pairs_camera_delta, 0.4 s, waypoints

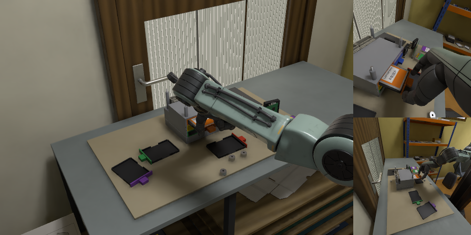R 104 29 989, -12 65 75, 86 -31 40, 32, tips 20 20 148, 20 91 150, 8 52 89, -13 49 79. Base. Camera 654, -6 -85 -53

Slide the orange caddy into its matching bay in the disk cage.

position x=-12 y=-12 z=+17 grip=-32 thumb thumb_x=+2 thumb_y=+23 thumb_z=-4 index index_x=+3 index_y=-24 index_z=-5 middle middle_x=+0 middle_y=-1 middle_z=-4 ring ring_x=+0 ring_y=+0 ring_z=-4 | base forward=+0 left=+0 turn_left=+0.0
